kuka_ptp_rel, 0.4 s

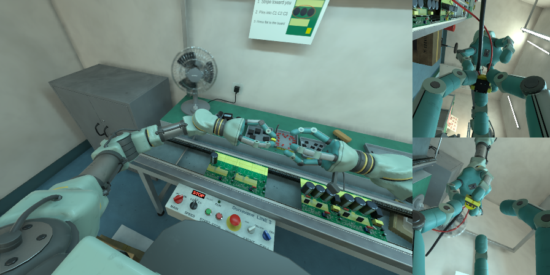R joints 58 49 -63 95 -36 59 78, 504 -54 356, 0 100 1, 1 -1 100, 55, tips 0 -36 147, 30 17 147, -31 18 147. L joints 60 37 -64 95 -48 46 -43, 514 9 339, 0 -100 -1, 70 0 71, 16, tips 0 16 146, 12 -8 146, -15 -9 146. Torso joints 366. Base. Head 22 42. Camera 104 71 680, 68 26 -68, 38 -93 2

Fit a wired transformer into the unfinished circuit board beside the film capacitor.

R: PTP_REL {A1 -0.02, A2 -0.02, A3 0.01, A4 -0.16, A5 0.01, A6 0.17, A7 -0.12}
L: PTP_REL {A1 0.06, A2 -0.08, A3 -0.07, A4 -0.10, A5 -0.03, A6 0.00, A7 0.04}
L: GRIP(0.6)
SET_base({forward -0.1, left 0.1, turn_left 0.02})
